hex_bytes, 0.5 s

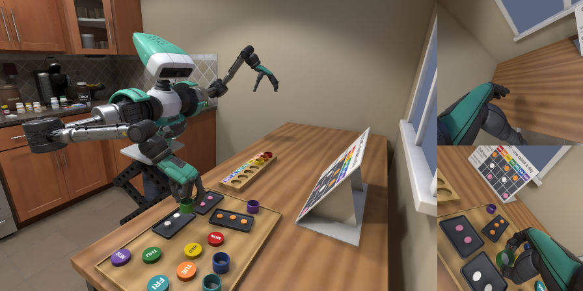R -89 366 567, -1 100 -1, 97 1 -23, 33, tips 15 23 124, 24 70 125, 6 72 125, -10 41 57, -22 41 51. L 258 155 1334, 1 100 0, -100 1 1, 96, tips 15 12 123, 21 -106 124, 4 -106 125, -13 -107 122, -28 -104 102. Base. Camera 464, 0 34 94, 100 0 0

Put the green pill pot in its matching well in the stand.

D9EA19815800800800CFA80080080080080080080080080080181A7F0800800800800800800800800800000800800800800800800800800800800800800800800800800800800
